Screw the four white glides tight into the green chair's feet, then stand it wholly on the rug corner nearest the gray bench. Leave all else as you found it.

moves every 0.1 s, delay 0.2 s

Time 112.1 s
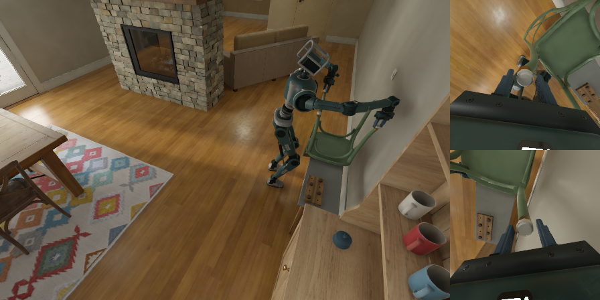C544 R787741567500600500591500542046e712695558 L738740708500600500547500412046e720691781

R500500500500444500476 L500500500500444500476
R500501500499465500500 L500500500500465500500
R500500500499487500500 L500500500500488500500
L500500500500498500500
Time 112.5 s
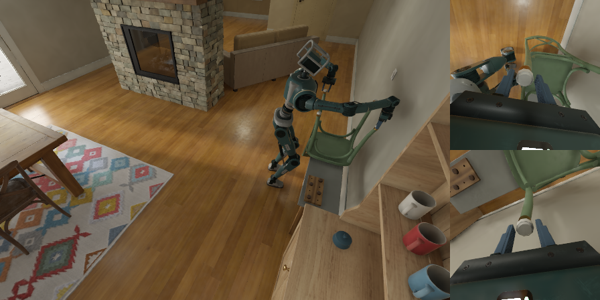C544 R787741567500600500549500587034e712696558 L738740708500600500590500457035e719689781

hold
hold
R500500500500525500500e500495501 L500500500500525500500
R500500500501550500500 L500500500500550500500
R500500500501560500500 L500500500500560500500e501502500
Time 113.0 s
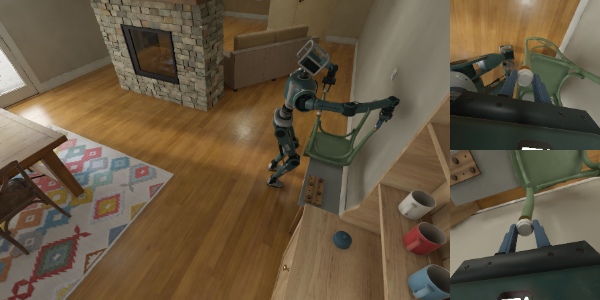C544 R787741567500600500550500587033e712695558 L738740708500600500589500455033e719690781

R500500500501560500500 L500500500500560500500
R500500500501559500500 L500500500500559500500
R500500500501560500500 L500500500499560500500
R500500500501561500500 L500500500499560500500e500503500
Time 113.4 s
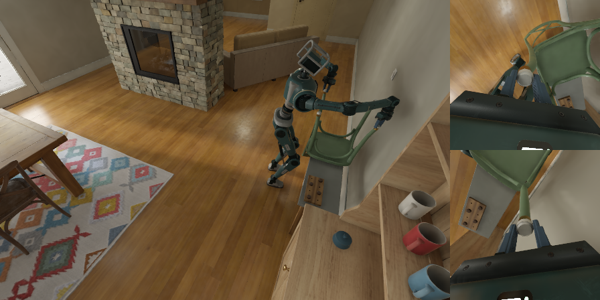C544 R787741567500600500598500518033e712694558 L738740708500600500523500403033e720691781

R500500500501560499500 L500500500500559500500
R501500500501560499500 L500500500500561500500
R501500500501559499500 L500500500500560501500e501503501
R501500500501560499500e499495500 L500500500500560501500
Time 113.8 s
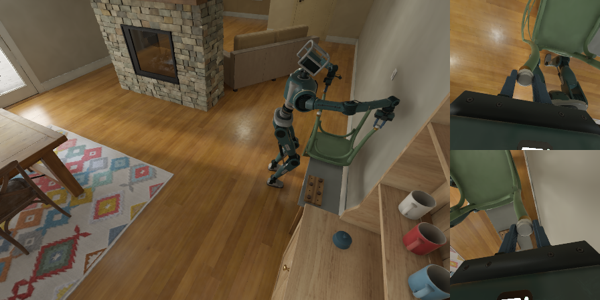C544 R786741567500600500575500434033e712694558 L738740708500600500439501421033e721693781

R501500500501560499500 L500500500500559501500
R501500500500561500500 L500500500500560501500
R501500500501560500500 L500500500500560501500e501502500
R501500499501560499500 L500500500500561501500
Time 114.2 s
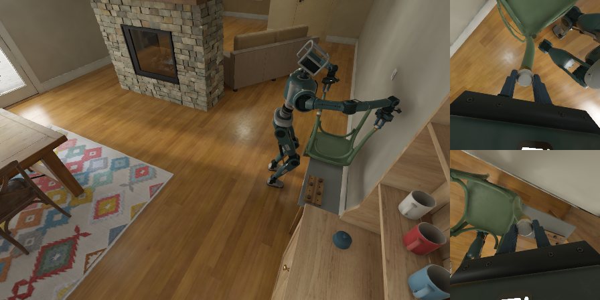C544 R786741568500600500496500400033e712692559 L738740708501600500400501497033e721695781

R501500499500559499500 L500500500500560501500
R501500499501559499500 L500500500500559501500
R501500499501559499500 L500500500500559501500e501501499
R501499499500561499500 L500500500500560501500
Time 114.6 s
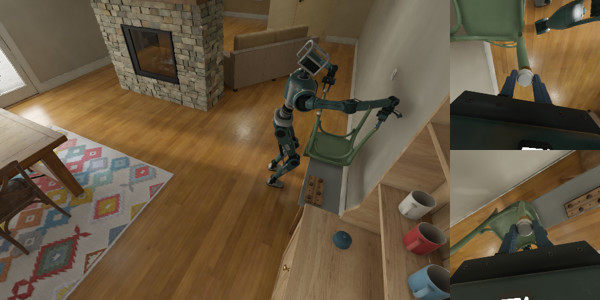C544 R786741568499600500420499439033e712691559 L738740708501600500435500576033e722696781

R501499499500560499500 L500500500500560500500
R501499499500560499500e498494501 L500500500500560500500
R500499499500560499500 L500500500501560500500
R500499499500560499500 L500500500500560500500e501501499
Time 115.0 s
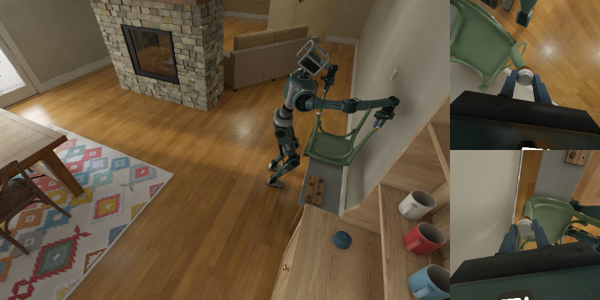C544 R786741568499600500403499524033e712690560 L738740708500600500518500598033e722698781

R500499499500556499513 L500500500500555500513
R500499499500535499500 L500500500500535500500
R500500500500513499500 L500500500501514500500
hold
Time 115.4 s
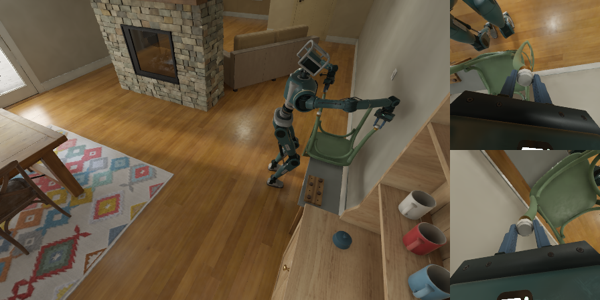C544 R786741567500600500452500588041e712689560 L738740708500600500584500554040e723699781

R500500500500496500500 L500500500500496500500
R500500500500475500500 L500500500500475500500
R500500500500453500500 L500500500500452500500
R500500500499442500500 L500500500500442500500e498495500
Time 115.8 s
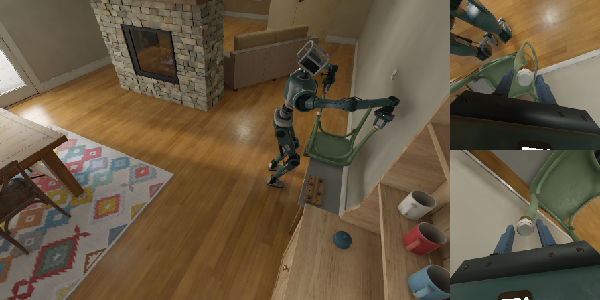C544 R786741567500600500450500587046e712689560 L738740708500600500584500555046e723698781

R500500500499440500500 L500500500500440500500
R500501500500440500500 L500500500500440500500
R500501500500440500500 L500500500500440500500e498496501
R500500500499440500500 L500500499500440500500
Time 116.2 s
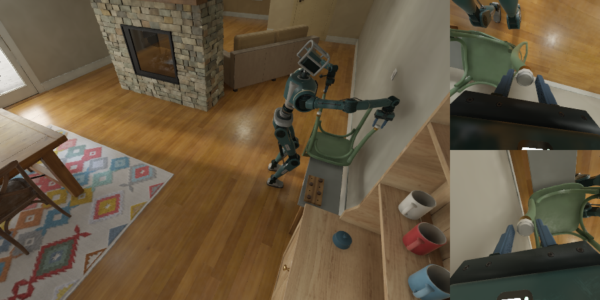C544 R786741567500600500402500520046e712691559 L738740708500600500514500599046e722697781

R500500500499440500500 L500499500500440500500
R500500500499440500500 L500500500500440500500
R500500500500440500500 L500500500500440500500e498495500
R500500500500440500500 L500500500500440500500
